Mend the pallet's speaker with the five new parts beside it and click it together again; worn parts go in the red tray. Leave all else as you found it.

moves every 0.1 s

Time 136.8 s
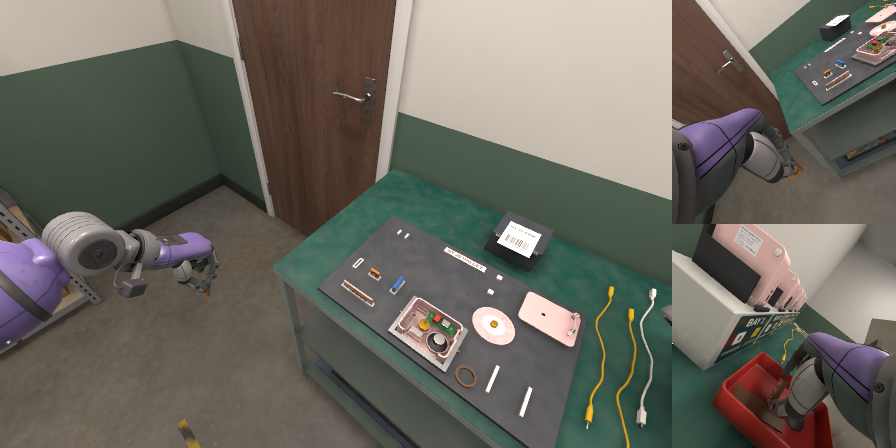C545 R683645291528595484583468455027t515517624i515573625m507544566r490542559e610569257 L437620333500600500442500418000t521465625i521452621m506456574r490460566e385564250 E505545

Rt500500501m500500506r500498506
Rm499500506r500499505
Rr500500504
Rt500501500m500500503
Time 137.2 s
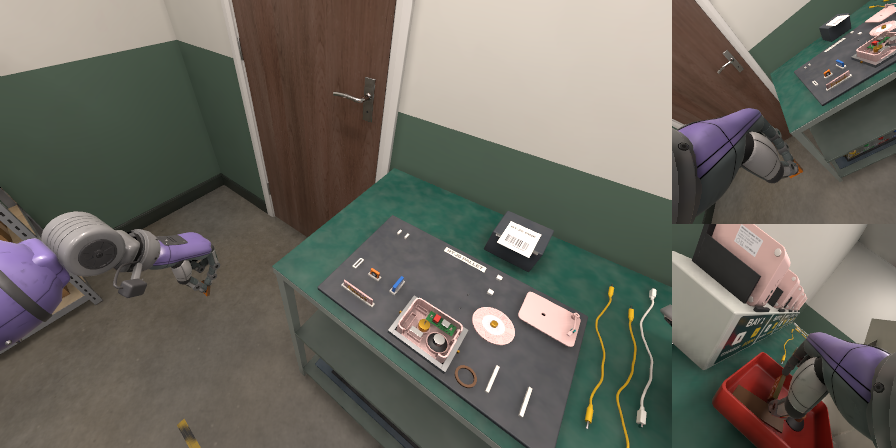C545 R683645291528595484583468455027t515518625i515575625m506544573r490540565e610569257 L437620333500600500442500418000t521465625i521452621m506456574r490460566e385564250 E505545

hold
R499497501 L499500501
R497484504 L491499505502498499500
R492468508 L482498510503497498500
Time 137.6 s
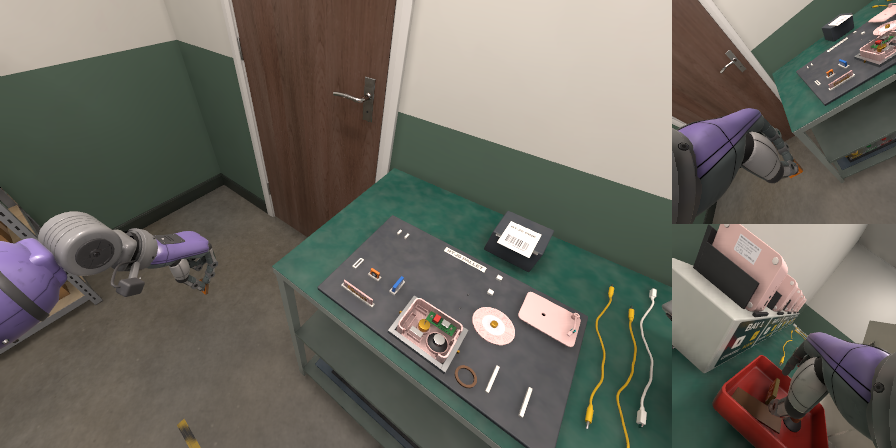C545 R682641292528595484583467455027t515518625i515575625m506544574r490540566e612568255 L435620334500600501444501417000t521465625i521452621m506456574r490460566e385564250 E505545

R478457516 L473498515505496498500
R463456523500499500500 L467498519506494497500
R452465524499492501500e513481487 L463498521507493496500
R445473520499483502500e514481482 L460497522507493496500
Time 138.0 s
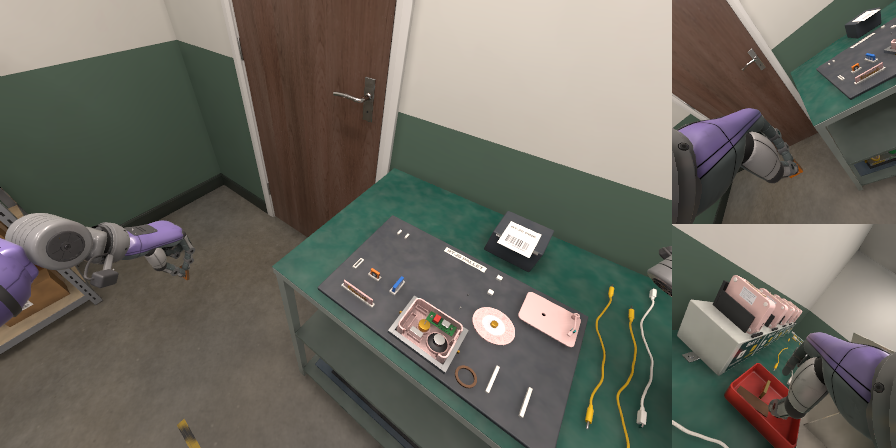C545 R670626300529595485585467458027t515518625i515575625m506544574r490540566e619560249 L423619341504600509450509414000t521465625i521452621m506456574r490460566e383561248 E505545

R440483513498475504500e513481477 L460496523507493497500
R437488509498469505500 L461496523507493497500
R436492507497466505500 L463497522507493496500
R435493507497466505500 L464498520507494497500
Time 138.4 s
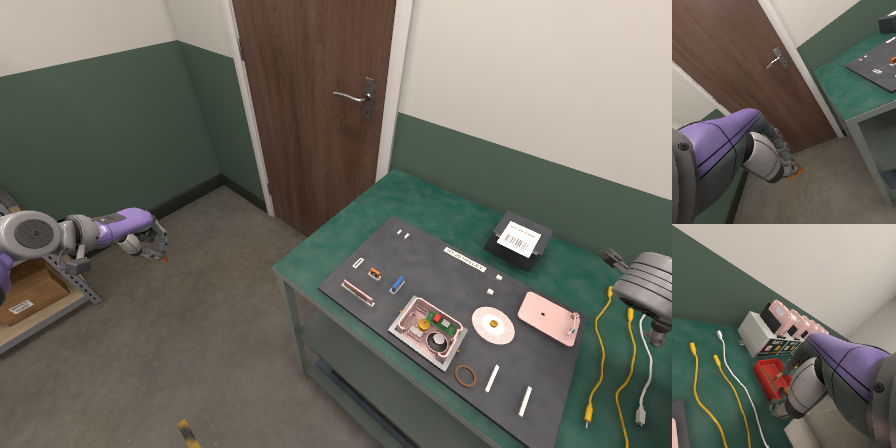C545 R642619305528596496596472503027t515518625i515575625m506544574r490540566e624553240 L406618352509598520460522411000t521465625i521452621m506456574r490460566e384562249 E505545

R433495507497467505500 L469497517506494498500
R432497506497468505500 L474498515505495498500
R430499506498468505500 L480499512504496498500
R430500506498469504500 L485499509503497499500
